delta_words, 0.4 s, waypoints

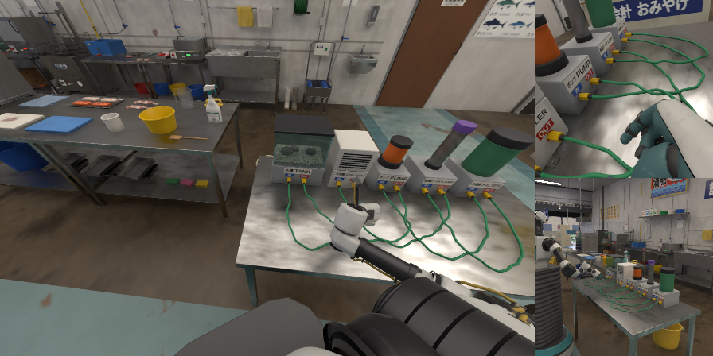R 357 549 425, 7 68 73, 99 2 -11, 26, tips 15 19 124, 15 75 125, 7 43 74, -10 40 66, -21 39 60. Base. Head -24 42. Camera 659, 1 69 72, 100 -1 0

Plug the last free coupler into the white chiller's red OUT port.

done
